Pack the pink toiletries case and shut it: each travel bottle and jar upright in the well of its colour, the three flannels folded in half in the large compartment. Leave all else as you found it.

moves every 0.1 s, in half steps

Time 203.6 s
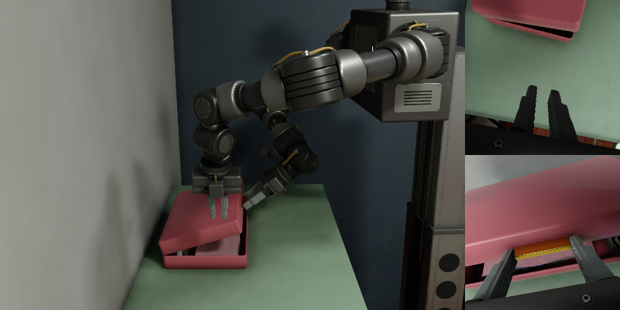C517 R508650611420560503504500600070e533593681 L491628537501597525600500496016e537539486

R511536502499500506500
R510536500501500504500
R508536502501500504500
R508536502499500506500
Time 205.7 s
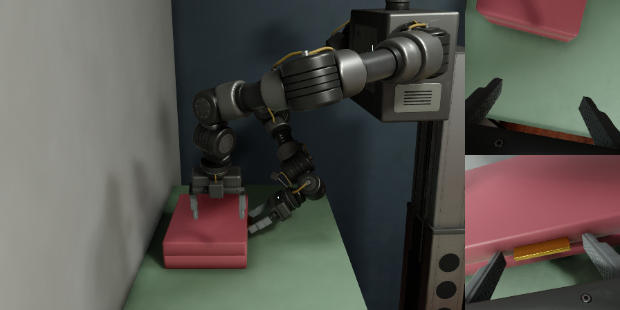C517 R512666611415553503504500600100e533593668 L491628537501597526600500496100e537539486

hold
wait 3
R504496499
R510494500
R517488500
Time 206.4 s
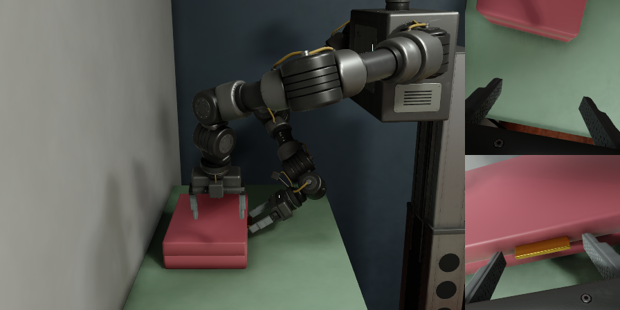C517 R513666611415553503504500600100e533593668 L491628537501597526600500496100e537539486

R521482503499500498500
R524470508499500496500
R521460517502500492500
R515448526500500486500
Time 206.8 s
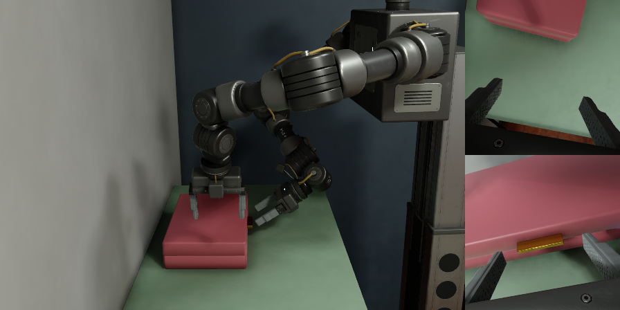C517 R518660613417556503504500600100e533594674 L491628537501597526600500496100e537539486

R506438534498500482500e513514588
R503430539498500479500e529522599
R502430542498500479500
R500436539499502481500
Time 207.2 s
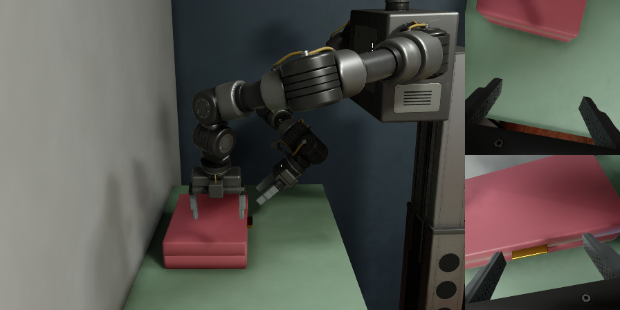C517 R519646620427568502504500600100e539598693 L491628537501597526600500496100e537539486

R500444532500500486500
R499460523500500490500
R500476514501500494500
R500488507
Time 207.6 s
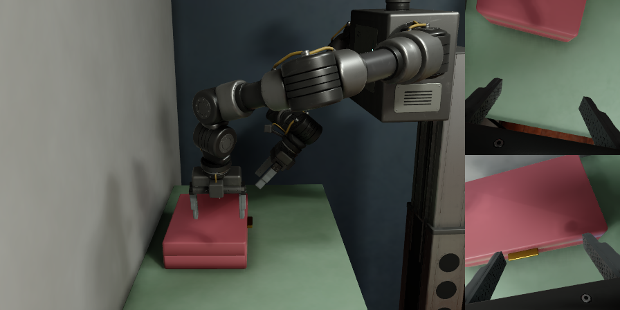C517 R519637626433574503504500600100e547603701 L491628537501597526600500496100e537539486

hold
R498500501
hold
hold
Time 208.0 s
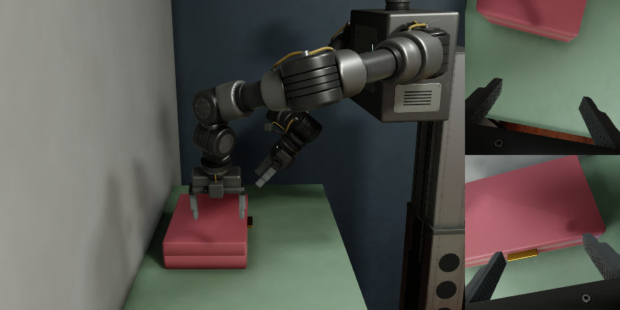C517 R519637626433574503504500600100e547603702 L491628537501597526600500496100e537539486

hold
hold
hold
hold
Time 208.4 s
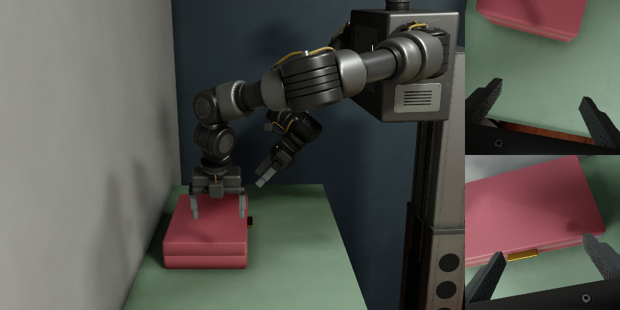C517 R519637626433574503504500600100e547603701 L491628537501597526600500496100e537539486

hold
hold
hold
hold
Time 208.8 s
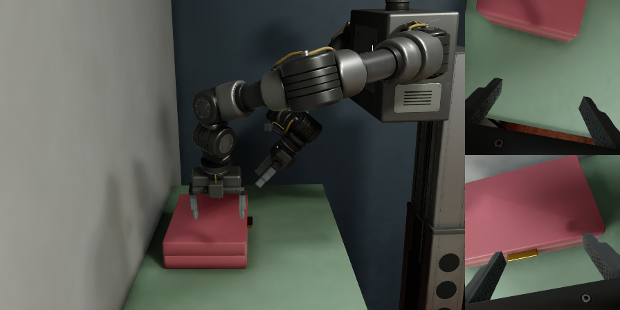C517 R519637626433574503504500600100e547603701 L491628537501597526600500496100e537539486

done
